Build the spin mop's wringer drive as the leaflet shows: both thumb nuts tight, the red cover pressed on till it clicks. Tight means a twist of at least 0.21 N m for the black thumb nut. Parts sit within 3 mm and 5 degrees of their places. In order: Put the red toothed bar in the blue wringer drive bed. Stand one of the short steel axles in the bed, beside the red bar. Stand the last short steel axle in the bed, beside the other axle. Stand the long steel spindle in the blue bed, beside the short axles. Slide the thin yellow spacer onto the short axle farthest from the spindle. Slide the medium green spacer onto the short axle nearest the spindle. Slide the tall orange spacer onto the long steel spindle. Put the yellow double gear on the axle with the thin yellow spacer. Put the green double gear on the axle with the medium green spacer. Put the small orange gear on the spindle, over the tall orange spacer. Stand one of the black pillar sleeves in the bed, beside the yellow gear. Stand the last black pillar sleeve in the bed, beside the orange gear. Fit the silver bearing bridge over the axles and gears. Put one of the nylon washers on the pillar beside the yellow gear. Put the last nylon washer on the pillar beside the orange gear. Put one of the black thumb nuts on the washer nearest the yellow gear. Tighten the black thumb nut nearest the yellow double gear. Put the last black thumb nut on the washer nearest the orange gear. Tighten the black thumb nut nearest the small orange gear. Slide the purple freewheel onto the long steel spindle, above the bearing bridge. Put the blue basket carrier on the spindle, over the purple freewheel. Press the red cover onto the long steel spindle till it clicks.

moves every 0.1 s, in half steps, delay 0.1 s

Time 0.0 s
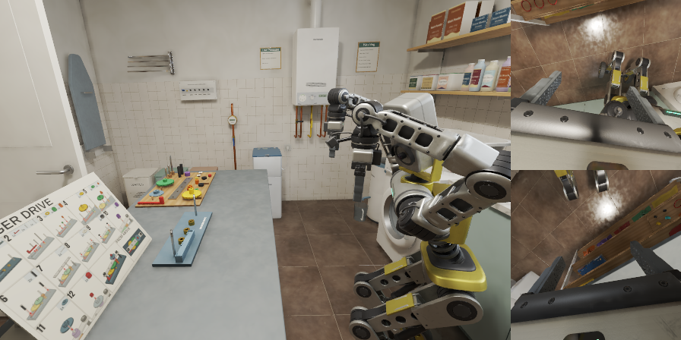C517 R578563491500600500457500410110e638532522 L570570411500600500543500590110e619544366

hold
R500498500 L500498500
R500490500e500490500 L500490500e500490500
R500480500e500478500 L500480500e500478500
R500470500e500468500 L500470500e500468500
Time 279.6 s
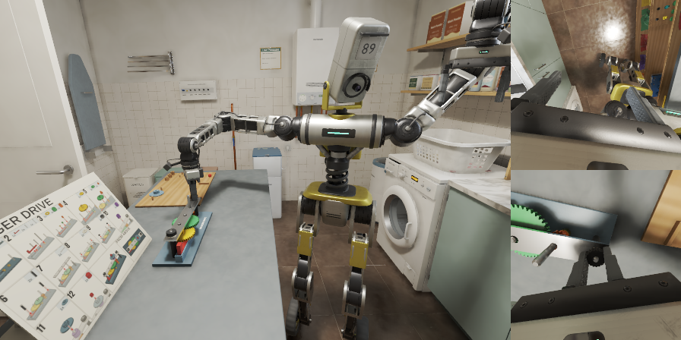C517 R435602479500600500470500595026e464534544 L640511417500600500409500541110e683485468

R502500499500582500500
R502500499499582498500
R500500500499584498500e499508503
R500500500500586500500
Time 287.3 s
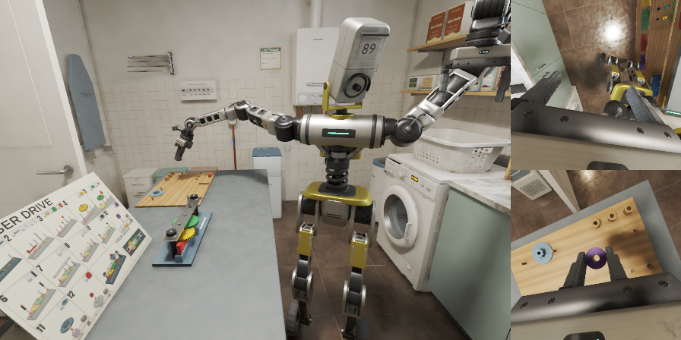C517 R391587583453588509518500598032e487524572 L640511417500600500409500541110e683485468

R505484390500478500500
R510490391498478501500
R519494393499478498500
R526496393499480498500
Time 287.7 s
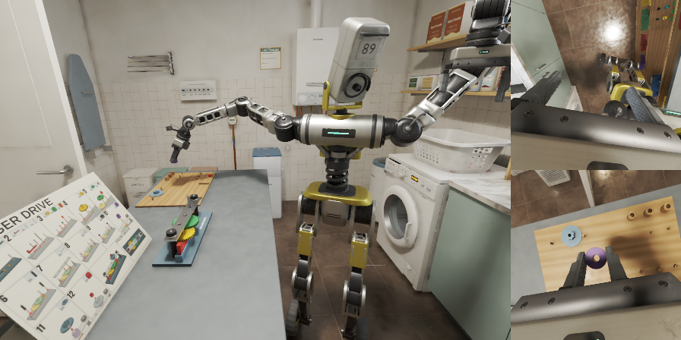C517 R392584559452588501501500600032e487519571 L640511417500600500409500541110e683485467

R532498396500482500500
R539498398498482501500
R545500400497482499500e502488496
R551500402499484498500e502490496
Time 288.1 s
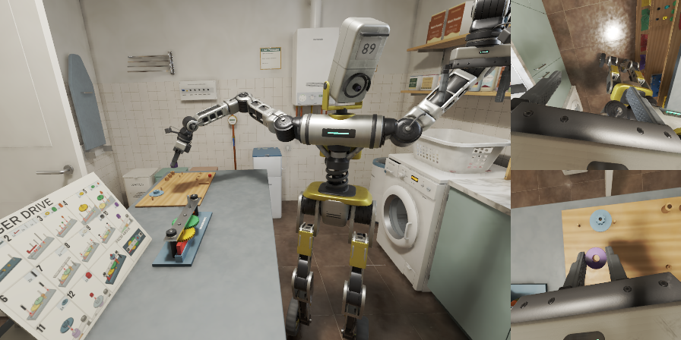C517 R399583537452588494487500599032e488514570 L640511417500600500409500541110e683485468

R559500407500484500500e501488494
R565500413500484500500
R569500415500484500500
R565502413499484498500
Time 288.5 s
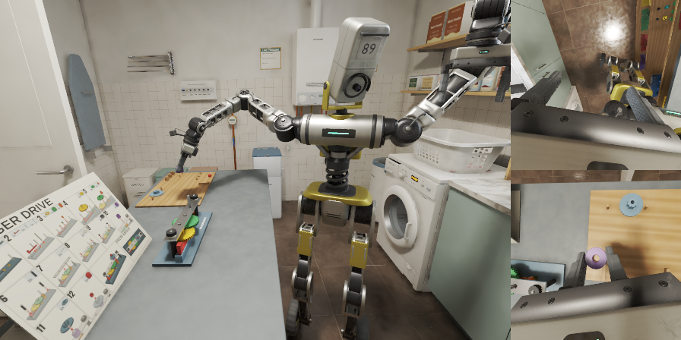C517 R412583517453588489475499597032e489511569 L640511417500600500409500541110e683485467

R557502408499482498500
R545502400499480498500
R534502394500478500500
R529502393500478500500
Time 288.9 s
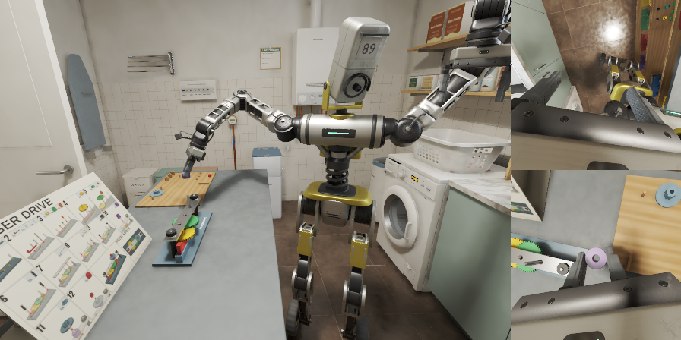C517 R424583496455588482462500593032e485511565 L640511417500600500409500541110e683485467

R529502393500478500500
R530504395500478500500
R531504397498480501500
R526506407497486499500
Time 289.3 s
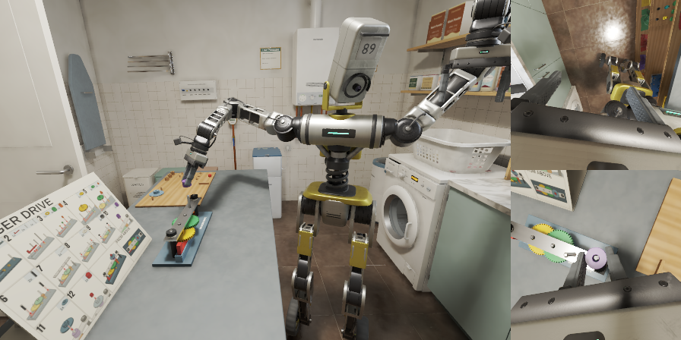C517 R430584473459588476448499585032e473520556 L640511417500600500409500541110e683485468

R520508428499492498500
R512506459500496500500
R503502486
hold
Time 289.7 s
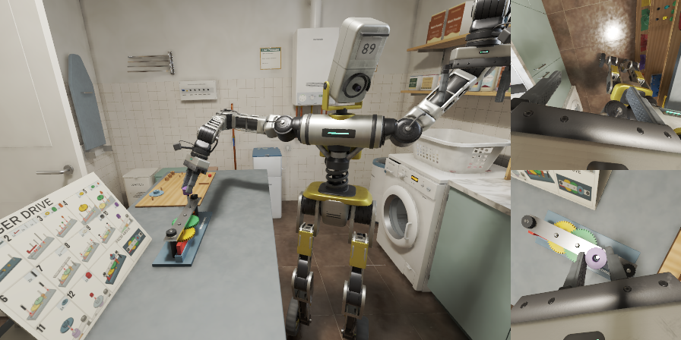C517 R433585461461588473443500582032e465532547 L640511417500600500409500541110e683485468

hold
R500508500
R500514500
R502514499
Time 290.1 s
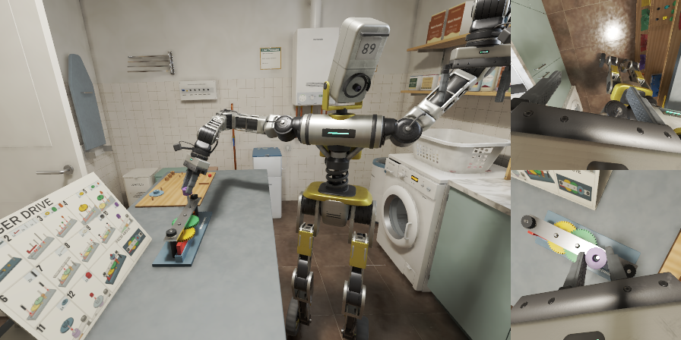C517 R433586461461588473443500582032e465533547 L640511417500600500409500541110e683485467

R502510499
R500510500
R500510500
R500506500
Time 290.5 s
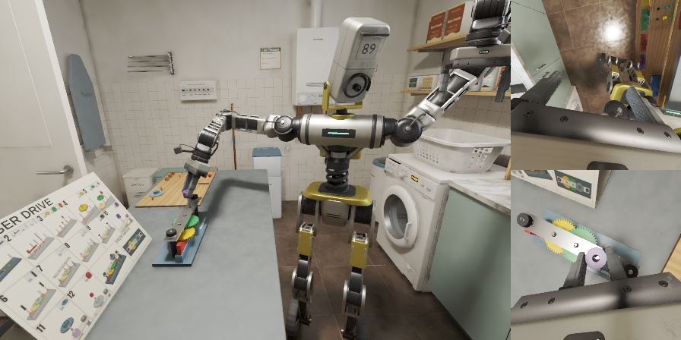C517 R433589460461588473443500582032e465533546 L640511417500600500409500541110e683485467

hold
hold
R501520502
R501538502
